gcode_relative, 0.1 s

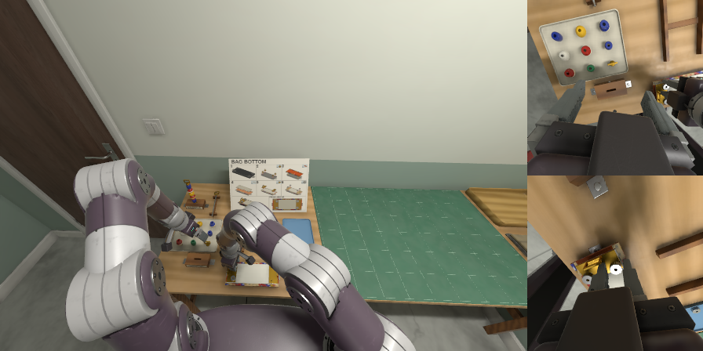R 353 138 50, -1 -1 -100, 97 -25 0, 27. L 416 296 189, 23 -10 -97, -38 -92 1, 94. Base. Camera 25 5 890, 72 2 -69, 3 -100 0

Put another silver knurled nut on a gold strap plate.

T1 G91 G1 X2.4 Y-8.9 Z11.5
